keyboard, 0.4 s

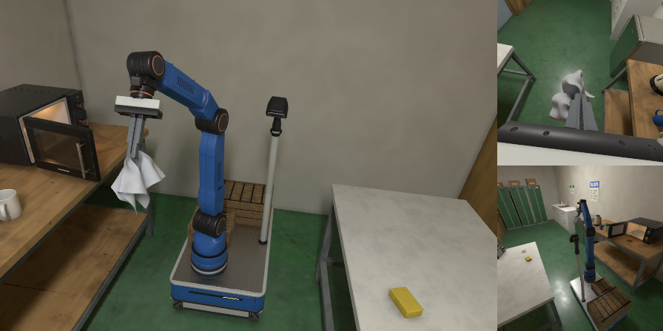R -310 446 835, -6 81 -58, -100 -1 9, 3. Camera 1691, 3 48 88, 100 -7 0

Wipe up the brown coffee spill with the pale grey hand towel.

> a89 r19 w43 e10 j1 z2
